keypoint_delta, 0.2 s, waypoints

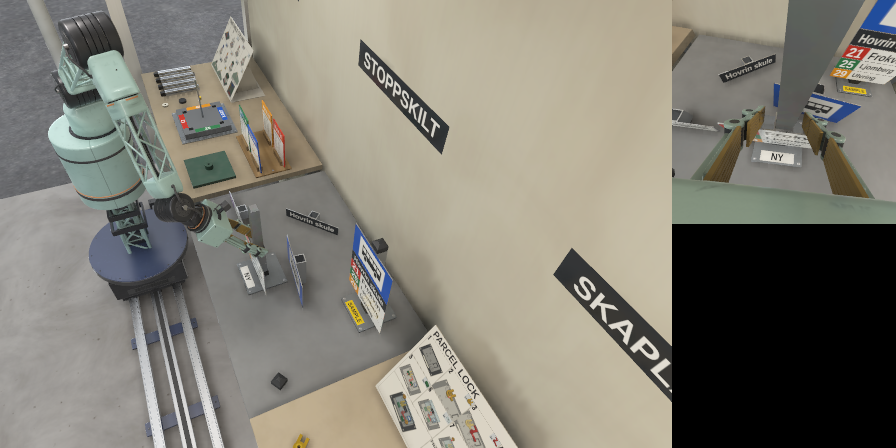R -221 1198 986, 60 76 27, 42 -1 -91, 76. Base. Camera 1379, 3 74 67, 100 -4 0

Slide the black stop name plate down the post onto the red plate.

R434477491516500489496501481 B500500500
